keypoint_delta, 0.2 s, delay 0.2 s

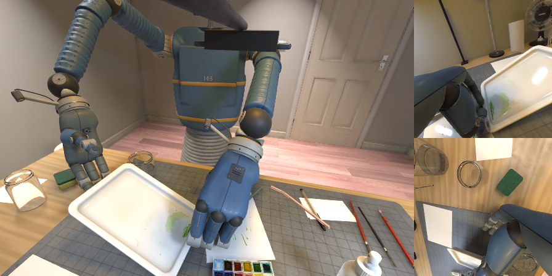R -299 334 428, 72 20 -67, -19 98 8, 135, tips 27 -6 198, 37 155 199, 7 156 200, -22 156 194. L -13 430 324, -32 95 -5, 23 12 97, 1, tips 30 -56 176, 33 -96 178, 11 -70 120, -18 -65 106. Camera 445, 1 45 89, 100 -2 0

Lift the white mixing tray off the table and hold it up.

R554506450499500501499499501t500499500i500500500m500500500r500500500 L497513504503502512497499489t497512505i500500500m500500500r500500500
